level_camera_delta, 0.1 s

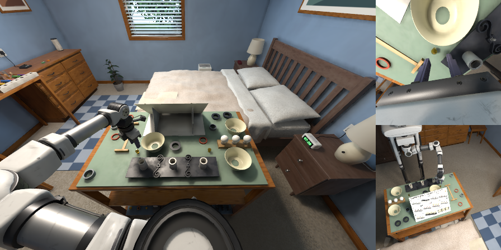R -283 547 406, 1 100 0, 81 -1 -58, 40. Base. Head 0 45. Camera 659, 0 71 71, 100 0 0

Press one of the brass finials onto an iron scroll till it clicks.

R489528508500508501500
